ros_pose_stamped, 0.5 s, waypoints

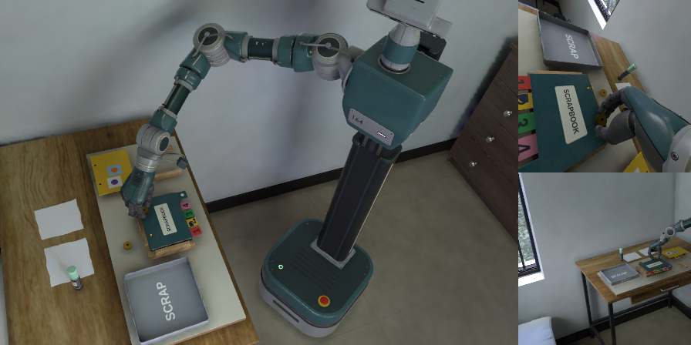R 559 -389 826, 0 0 -100, 96 29 0, 21, tips 15 27 125, 24 63 125, 7 63 126, -10 40 66, -22 39 60. Base. Camera 1039 298 2010, -54 -35 -77, -64 76 10
pose: {position: {x: 0.5587, y: -0.3893, z: 0.8262}, orientation: {x: -0.596, y: -0.803, z: 0.000, w: 0.001}}
gripper: {position: 0.0209}
thumb: {thumb_x: 0.0148, thumb_y: 0.0274, thumb_z: 0.1247}
index: {index_x: 0.0241, index_y: 0.0635, index_z: 0.1254}
middle: {middle_x: 0.0067, middle_y: 0.0632, middle_z: 0.1257}
ring: {ring_x: -0.0101, ring_y: 0.0402, ring_z: 0.0661}
little: {little_x: -0.0215, little_y: 0.0392, little_z: 0.0599}
base: {forward: 0.0000, left: 0.0000, turn_left: 0.000}

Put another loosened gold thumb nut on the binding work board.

pose: {position: {x: 0.5581, y: -0.3897, z: 0.8276}, orientation: {x: -0.596, y: -0.803, z: 0.000, w: 0.001}}
gripper: {position: 0.0040}
thumb: {thumb_x: 0.0158, thumb_y: 0.0383, thumb_z: 0.1217}
index: {index_x: 0.0233, index_y: 0.0602, index_z: 0.1244}
middle: {middle_x: 0.0063, middle_y: 0.0600, middle_z: 0.1238}
ring: {ring_x: -0.0100, ring_y: 0.0401, ring_z: 0.0614}
little: {little_x: -0.0203, little_y: 0.0397, little_z: 0.0551}
base: {forward: 0.0002, left: -0.0001, turn_left: 0.000}
